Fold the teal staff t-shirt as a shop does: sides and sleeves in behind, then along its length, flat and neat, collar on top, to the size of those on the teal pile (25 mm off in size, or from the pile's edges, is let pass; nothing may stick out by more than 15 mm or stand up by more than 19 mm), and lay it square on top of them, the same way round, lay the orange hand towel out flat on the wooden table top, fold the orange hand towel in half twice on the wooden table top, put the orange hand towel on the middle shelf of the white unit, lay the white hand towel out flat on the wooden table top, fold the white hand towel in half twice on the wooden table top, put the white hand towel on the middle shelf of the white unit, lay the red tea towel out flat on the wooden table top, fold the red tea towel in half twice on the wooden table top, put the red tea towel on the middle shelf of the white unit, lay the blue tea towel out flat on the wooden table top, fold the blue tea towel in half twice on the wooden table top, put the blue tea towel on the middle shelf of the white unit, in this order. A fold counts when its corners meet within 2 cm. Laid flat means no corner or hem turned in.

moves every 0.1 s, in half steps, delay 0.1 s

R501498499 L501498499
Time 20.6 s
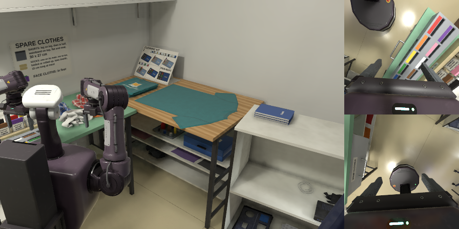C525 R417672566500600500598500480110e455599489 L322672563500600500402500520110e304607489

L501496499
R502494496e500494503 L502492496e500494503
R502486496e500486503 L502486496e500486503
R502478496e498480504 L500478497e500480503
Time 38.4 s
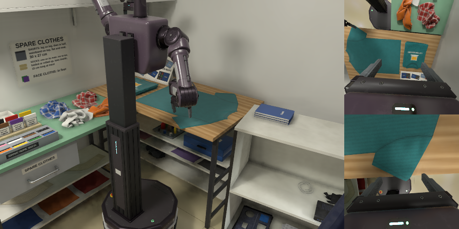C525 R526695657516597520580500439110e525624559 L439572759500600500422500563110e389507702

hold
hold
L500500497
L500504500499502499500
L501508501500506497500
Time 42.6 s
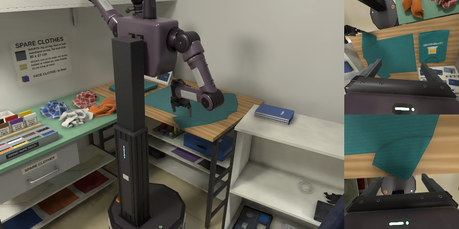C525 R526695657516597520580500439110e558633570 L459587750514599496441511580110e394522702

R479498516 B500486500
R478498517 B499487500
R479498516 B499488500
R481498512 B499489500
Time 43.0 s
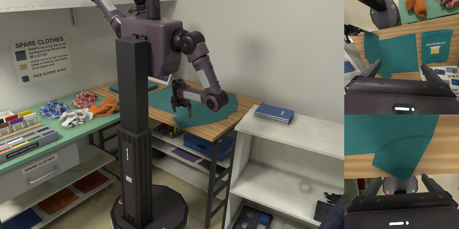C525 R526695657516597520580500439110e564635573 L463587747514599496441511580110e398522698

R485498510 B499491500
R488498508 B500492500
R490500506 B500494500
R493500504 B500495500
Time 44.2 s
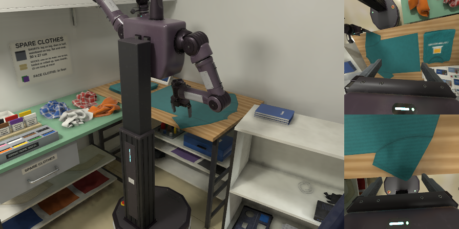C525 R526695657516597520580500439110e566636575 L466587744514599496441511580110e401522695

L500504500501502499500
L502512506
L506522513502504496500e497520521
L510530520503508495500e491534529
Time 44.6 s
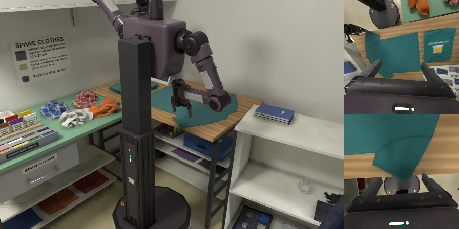C525 R526695657516597520580500440110e566636575 L466590746515599497443511581110e401524697

L511540525503510492500e490542533
L514550528505510490500e487548533
L514560531506508489500e485558535
L516568534508506488500e487568536
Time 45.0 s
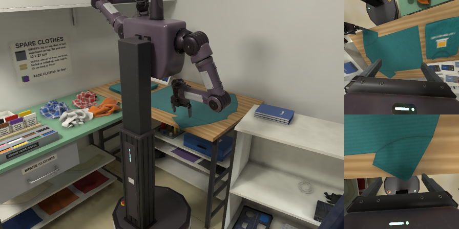C525 R526695657516597520580500440110e566636575 L470603754523597499450513586110e398535704

L515576535509506486500e484580533
L515584535509504486500e481588527
L511590533509500486500e483592520
L507596529511496488500e484598512
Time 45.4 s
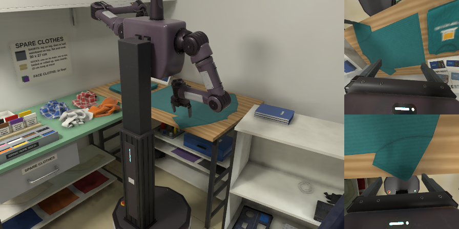C525 R526695657516597520580500440110e566636575 L472620762532595504453512588110e394553710

L500602524510492491500e481602503
L492606518509490492500
L484608512507486493500
L476610506507482496500e486602469
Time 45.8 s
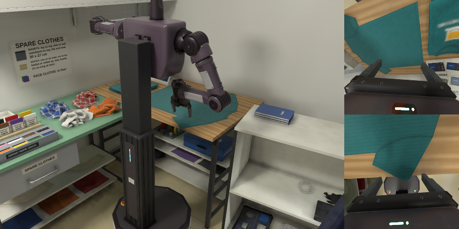C525 R526695657516597520580500440110e566636575 L471644767537592512448510585110e391576709

L468612497506480500500e488590462
L460608488504480504500e490582455
L456604478502480506500e495582449
L452598470499480508500e495570446
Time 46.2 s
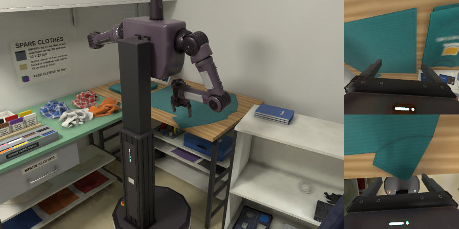C525 R526694657516597520580500439110e566636575 L462668765533592519435507576110e388596699

L450588464499480511500e498560446
L451578463499482511500e499550448
L454570460497484511500e500542452
L458558462495486510500e501534459
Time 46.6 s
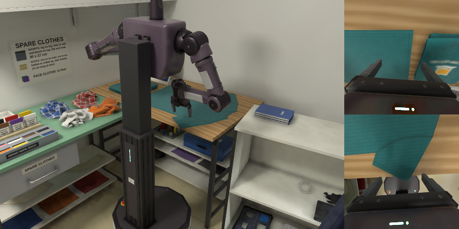C525 R526695657516597520580500439110e566636575 L450688756521595521424502565110e388607687

L467544465497488508500e502524466
L475532474498492507500e502516475
L484520482498494504500e502512485
L494508490
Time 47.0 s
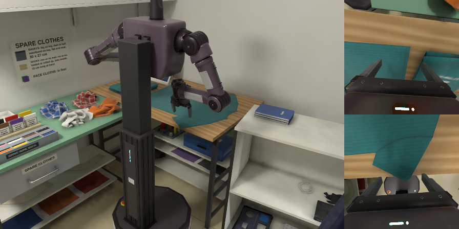C525 R526695657516597520580500439110e566636575 L446695752516596521421501561110e388611681

hold
hold
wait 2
L500496494
hold
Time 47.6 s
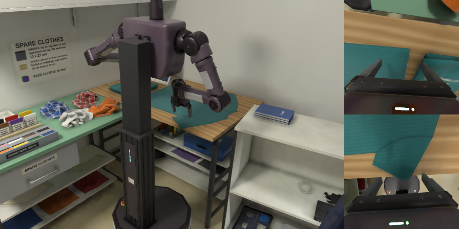C525 R526695657516597520580500440110e566636575 L445695751516597521420500561110e388611680

hold
hold
R501512499499500501490 L502510496497500503490
R503526497496500504470 L503524497494500505470
R504540496493500507500 L503538500493500507500
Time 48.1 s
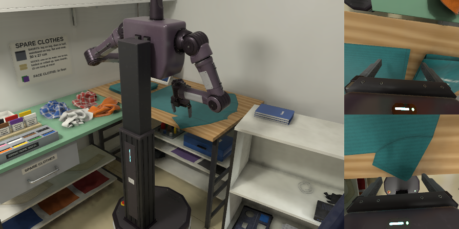C525 R526696658515597519580500440110e562638572 L446697751515597519420500561110e389612682

R507548496491500508460 L504546499491500508460
R507550493491500508460 L504546499491500508461
R507544493491500508460 L504540499490500509460
R506534498490500506468 L503534497491500508500
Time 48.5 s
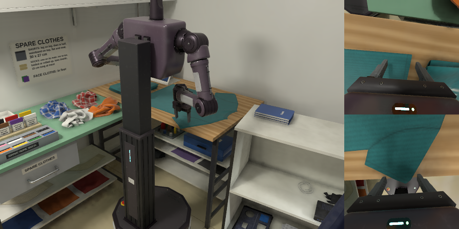C525 R527707657509599512580500440070e544641566 L446707751509599512420500561063e396617688

R503528497491502505500 L503526497493500507500
R502524496496502504500 L500522497496500504500
R500520497 L500518497
R500516497 L499514496
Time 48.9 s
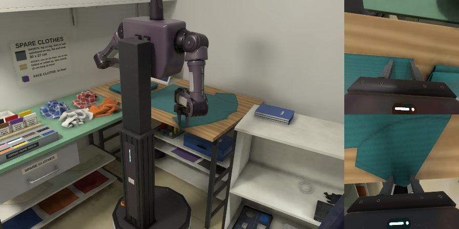C525 R528713657505600506579500439045e537641567 L447713752505600507421500561044e400620690

R500512497 L500510497
R500512497 L500510497
hold
hold
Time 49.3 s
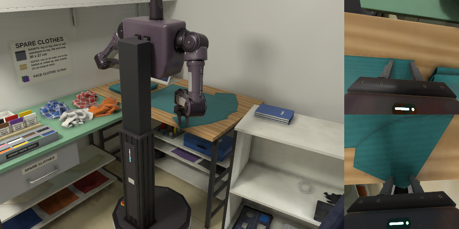C525 R528714657505600507579501439045e537641567 L447714752505600507421500561044e400620690

R500510497499500499493 L502508496500500500494
R501508499500500500490 L503504495500500500490
hold
R503506500499500499490 L506504495500500500490
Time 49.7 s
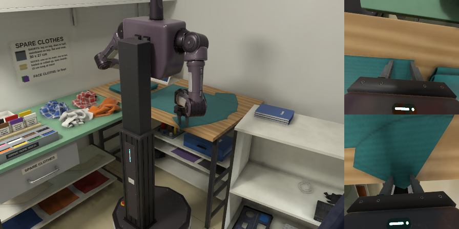C525 R528714657504600507579501439045e536642567 L447714751505600507420500561044e400620690

hold
R504506499501500499490 L506504495500500500490
R504506499501500499490 L506504495
R506506500499500499490 L505504493500500500491
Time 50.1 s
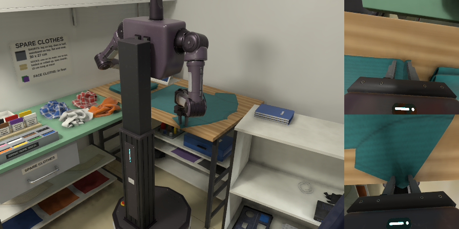C525 R528714657505600507580501440035e536642567 L448714751505600507420499561025e401620690

R506506500499500499490 L505504493
R506506500500500500490 L503504495500500500496
R506506500501502499490 L505504493
R504506499500502497490 L506504495500500500493
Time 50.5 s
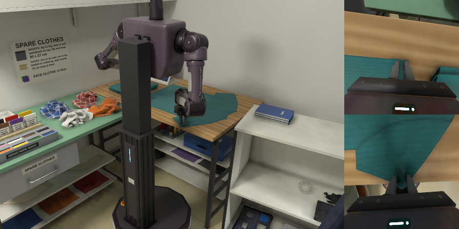C525 R528714658504600507580501440025e536642567 L449714751505600508421499561013e401620690

R506506500499500499490 L509504492500500500493
R507508502500500500492 L509504492
R506506500501500499495
hold
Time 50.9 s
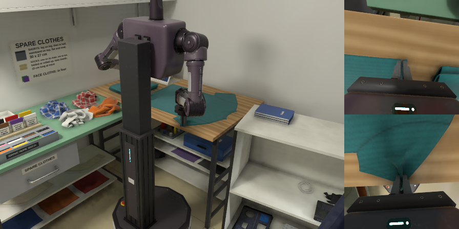C525 R529714659505600507580501439004e536642568 L450714750505600508421499561005e401621690

R504508496499500499500
hold
hold
hold
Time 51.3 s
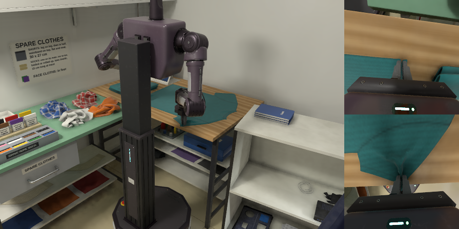C525 R529714659505600507580501439004e536642568 L450714750505600508421499561005e401621690

Re523498499
Re536498498
Re533498501
Re530498503
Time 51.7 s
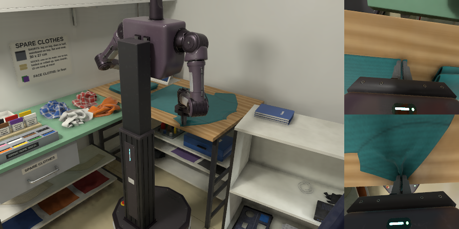C525 R529714659505600507580500440004e541642568 L450714750505600508421499561005e401621690

Re528498505
Re528498507
Re529498512
Re529498514
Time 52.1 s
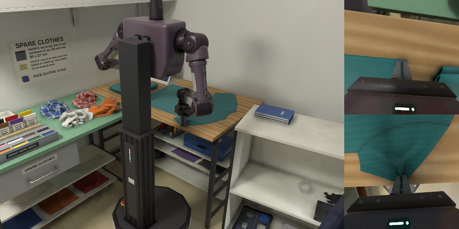C525 R529714659505600507580500440004e547641569 L450714750505600508421499561005e401621690

Re530500519
Re533500522
Re534498523
Re535496528
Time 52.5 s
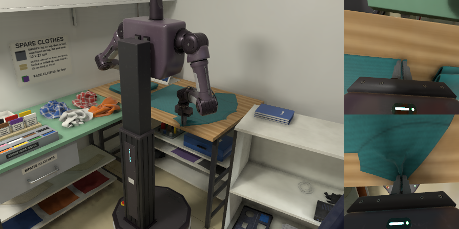C525 R529714659505600507580501440004e553641573 L450714750505600508421499561005e401621690

Re539494532
Re542492535
Re546490540
Re548488543
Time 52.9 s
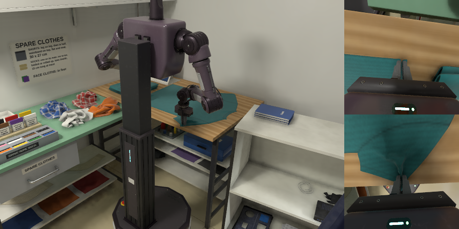C525 R529714659505600507580501440004e561639580 L450714750505600508421499561005e401621690

Re550484547
Re552478550
Re552472553
R504500496e538478543 L502500496497500500500
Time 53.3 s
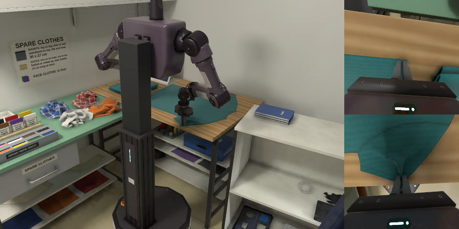C525 R529714659505600507580501440004e571635591 L450714750505600508421499561005e401621690

R506490498e514492522 L502494496496500501500
R504472502e495502510 L502484496496500504500
R503454503499500501500e485506510 L501472499496500504500
R504448507e506490537 L504466502496500504500
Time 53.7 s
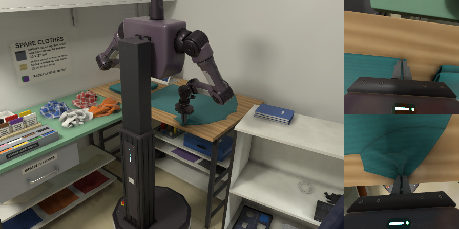C525 R530708660504600506579500439004e572635594 L451711750502600504421499561005e402621692

R505448512499500501500e552454577 L505468503494500505500
R513452515e574426595 L505470506491500505500
R522456515497500500500e564422585 L508472509491500505500e518488538
R522456518496500501500e544430568 L511474509494500505500e517480544
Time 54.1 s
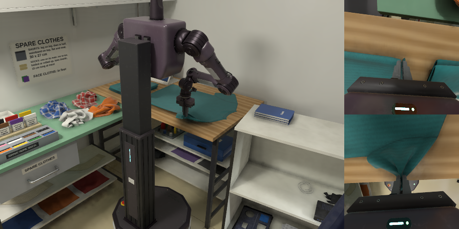C525 R532698663504600506580501439004e584622610 L452705752499600499421500561005e406619698

R520456520e531438553 L508474509494500505500e520480541
R523458523499500501500e524444543 L509476508493500507500e523478544
R524462527499500501500e519452537 L512476511494500505500e523472550
R527466530497500503500e515454532 L512478513494500505500e521464551
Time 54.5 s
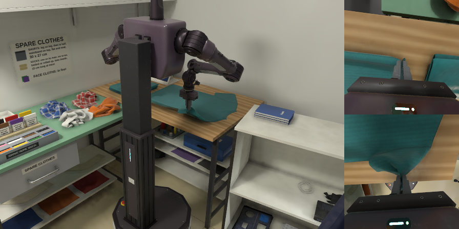C525 R537689669503600504580500439004e590610619 L455700755495600494421499561005e409614707

R528468531e512454529 L513480515494500505500e525460550
R528470534499500501500e511454528 L515482514493500504500e531460547
R528474534499500501500e508454527 L515484514493500504500e533464543
R528476534e507454526 L513484515494500505500e537468539
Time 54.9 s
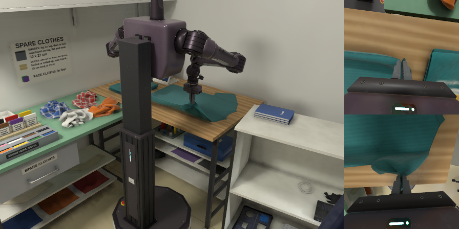C525 R544682678501600502580500439004e593599625 L458696759491599488421500561005e414605717

R529478536499500501500e504454526 L513486515494500505500e542472535
R530480537e501456526 L515488514494500505500e545474532
R533482537e500458524 L516490515496500504500e546476531
R532486539499500501500e496460525 L516490515496500504500e549476528
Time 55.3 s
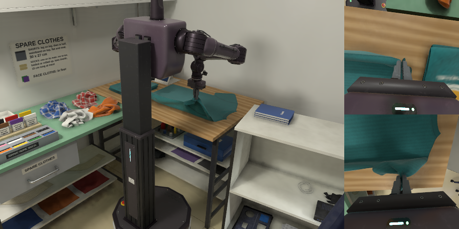C525 R550678686501600501579500439004e594589630 L461694763488598484421500561005e422599724

R530490537e492468524 L516492515494500505500e557482525
R533492537e489482521 L515494516494500505500e562486522
R533494537e488490519 L516494515496500504500e564486521
R528494534499500501500 L515492516496500504500e564492512
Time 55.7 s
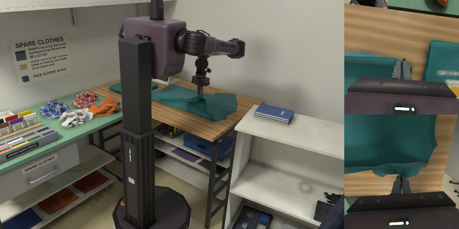C525 R558677696500600500580500439004e592584634 L465693767484597479421500561005e434595729

R523496525 L511494512e555496510
R513498515 L505498503500500503500e538498507
hold
L500496494500500500500
